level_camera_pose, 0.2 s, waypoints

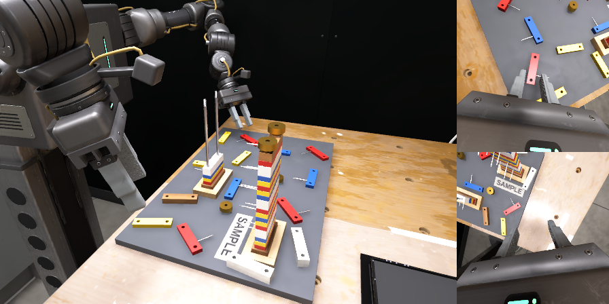R -124 218 314, 29 95 7, 24 0 -97, 60. L 48 371 875, 36 78 -52, -82 1 -57, 29. Base. Camera 436, 0 48 88, 100 1 0
R469555328529595507524500403060 L512593469536578448418501443029 B500500500

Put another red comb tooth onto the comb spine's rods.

L512595469536578448418501443029
